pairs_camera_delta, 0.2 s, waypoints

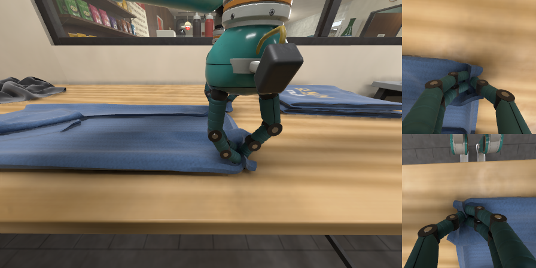R 51 25 205, 1 87 50, -100 1 -1, 0, tips 0 -14 144, 12 0 145, -12 -2 145. L 58 -83 393, 1 87 49, 100 -1 1, 0, tips 0 10 146, 12 -8 146, -12 -7 146. Base. Head 0 30. Camera 947, 0 -87 -50

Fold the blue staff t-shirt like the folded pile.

R: position x=-21 y=-35 z=-20 rotation rx=-0.5 ry=-0.1 rz=+0.1 thumb thumb_x=+0 thumb_y=+29 thumb_z=-18 index index_x=+0 index_y=-21 index_z=-13 middle middle_x=+0 middle_y=-22 middle_z=-14 | L: position x=-23 y=-34 z=-19 rotation rx=+0.3 ry=+0.2 rz=+0.1 grip=-1 thumb thumb_x=+0 thumb_y=-34 thumb_z=-23 index index_x=+0 index_y=+24 index_z=-13 middle middle_x=+0 middle_y=+25 middle_z=-15 | base forward=+0 left=-1 turn_left=+0.0 | head pan=-0.1 tilt=+0.0
